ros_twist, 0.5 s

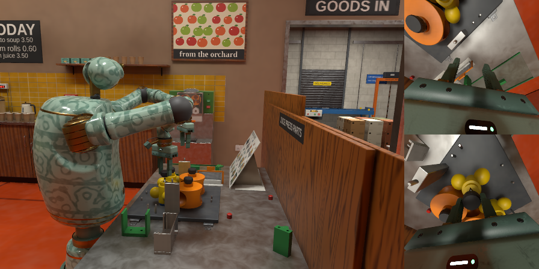R 324 34 1037, 1 0 -100, -71 71 -1, 39. L 443 303 1101, 0 0 -100, -34 94 0, 53. Base. Camera 266 -1201 1418, 17 97 -17, 98 -17 2

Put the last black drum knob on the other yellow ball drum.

right_twist: {linear: {x: -0.003, y: -0.003, z: -0.037}, angular: {x: 0.01, y: 0.01, z: -0.05}}
right_gripper: {position: 0.029}
left_twist: {linear: {x: 0.000, y: 0.000, z: 0.000}, angular: {x: 0.00, y: 0.00, z: 0.00}}
left_gripper: {position: 0.053}
cmd_vel: {linear: {x: 0.000, y: 0.000}, angular: {z: 0.000}}
